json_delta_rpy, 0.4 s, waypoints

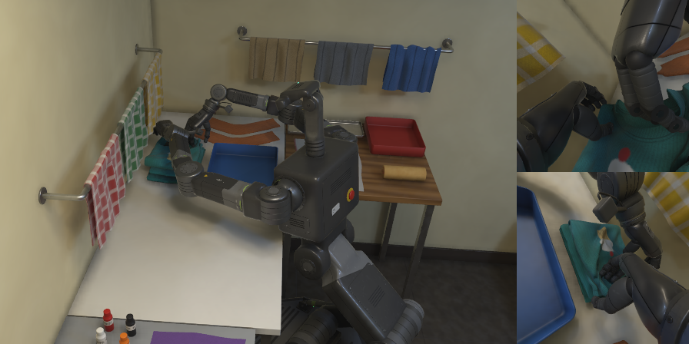R 662 -132 73, 1 2 -100, 33 94 2, 46, tips 15 16 124, 21 77 125, 4 77 125, -12 77 122, -28 78 110. L 783 -58 79, 47 -20 -86, -73 45 -51, 39, tips 15 -19 124, 21 -74 125, 4 -74 125, -13 -73 122, -28 -75 109. Base. Camera -642 1386 1246, 46 -70 -55, -82 -57 4

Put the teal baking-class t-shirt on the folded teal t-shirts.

{"right": {"position": {"x": -0.4, "y": -6.8, "z": 0.1}, "rotation": {"roll": -0.8, "pitch": 0.4, "yaw": 0.0}, "grip": 0.47, "thumb": {"thumb_x": -0.2, "thumb_y": -0.1, "thumb_z": 0.1}, "index": {"index_x": 0.0, "index_y": -0.9, "index_z": -0.1}, "middle": {"middle_x": 0.0, "middle_y": 0.8, "middle_z": 0.3}, "ring": {"ring_x": 0.0, "ring_y": 0.1, "ring_z": 0.0}, "little": {"little_x": 0.1, "little_y": 0.2, "little_z": 0.0}}, "left": {"position": {"x": 5.1, "y": -3.3, "z": 3.5}, "rotation": {"roll": 0.1, "pitch": 0.8, "yaw": 0.0}, "thumb": {"thumb_x": 0.0, "thumb_y": -0.6, "thumb_z": 0.0}, "index": {"index_x": -0.1, "index_y": -0.2, "index_z": -0.6}, "middle": {"middle_x": -0.1, "middle_y": -0.1, "middle_z": -0.1}, "ring": {"ring_x": 0.0, "ring_y": 1.0, "ring_z": 0.0}, "little": {"little_x": -0.8, "little_y": 0.3, "little_z": 0.5}}, "base": {"forward": 0.0, "left": -0.1, "turn_left": 0.0}}
